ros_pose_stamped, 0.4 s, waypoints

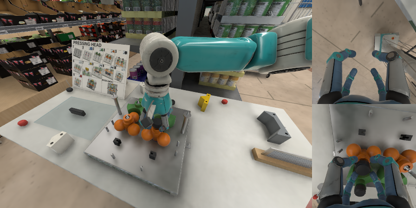R 348 -129 944, -1 1 -100, 99 11 -1, 44, tips 0 -28 123, 27 0 123, 0 29 123, -29 0 123. L 271 421 1014, 1 0 -100, 67 -74 1, 54, tips 0 34 123, 33 0 123, 0 -34 123, -33 0 123. Base. Head -25 42. Camera 152 -35 1222, 67 -31 -67, -42 -91 0
right_pose: {position: {x: 0.3478, y: -0.1288, z: 0.9438}, orientation: {x: -0.667, y: -0.745, z: -0.001, w: 0.005}}
right_gripper: {position: 0.0440}
right_thumb: {thumb_x: 0.0000, thumb_y: -0.0281, thumb_z: 0.1232}
right_index: {index_x: 0.0274, index_y: 0.0000, index_z: 0.1226}
right_middle: {middle_x: 0.0000, middle_y: 0.0293, middle_z: 0.1227}
right_ring: {ring_x: -0.0293, ring_y: 0.0000, ring_z: 0.1234}
left_pose: {position: {x: 0.2714, y: 0.4208, z: 1.0141}, orientation: {x: 0.933, y: 0.361, z: 0.005, w: 0.003}}
left_gripper: {position: 0.0539}
left_thumb: {thumb_x: 0.0000, thumb_y: 0.0338, thumb_z: 0.1229}
left_index: {index_x: 0.0333, index_y: 0.0000, index_z: 0.1230}
left_middle: {middle_x: 0.0000, middle_y: -0.0336, middle_z: 0.1231}
left_ring: {ring_x: -0.0332, ring_y: 0.0000, ring_z: 0.1230}
base: {forward: 0.0000, left: 0.0000, turn_left: 0.000}
head: {pan: -0.436, tilt: 0.731}

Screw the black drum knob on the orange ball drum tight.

right_pose: {position: {x: 0.3484, y: -0.1293, z: 0.9437}, orientation: {x: -0.283, y: -0.959, z: -0.003, w: 0.005}}
right_gripper: {position: 0.0439}
right_thumb: {thumb_x: 0.0000, thumb_y: -0.0289, thumb_z: 0.1232}
right_middle: {middle_x: 0.0000, middle_y: 0.0290, middle_z: 0.1231}
right_ring: {ring_x: -0.0292, ring_y: 0.0000, ring_z: 0.1236}
left_pose: {position: {x: 0.2720, y: 0.4212, z: 1.0146}, orientation: {x: 0.935, y: 0.355, z: 0.004, w: 0.003}}
left_gripper: {position: 0.0531}
left_thumb: {thumb_x: 0.0000, thumb_y: 0.0331, thumb_z: 0.1230}
left_middle: {middle_x: 0.0000, middle_y: -0.0331, middle_z: 0.1232}
left_ring: {ring_x: -0.0331, ring_y: 0.0000, ring_z: 0.1232}
head: {pan: -0.434, tilt: 0.732}
